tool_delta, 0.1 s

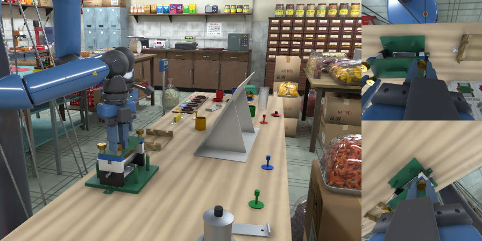R -171 316 832, 0 100 0, -71 0 -70, 23. L -179 316 991, 0 100 0, 48 0 88, 23. Base. Camera 1273, 0 28 96, 100 -1 0

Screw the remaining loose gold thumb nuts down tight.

R499500500500500499515 L499500500500500500515 B500500500
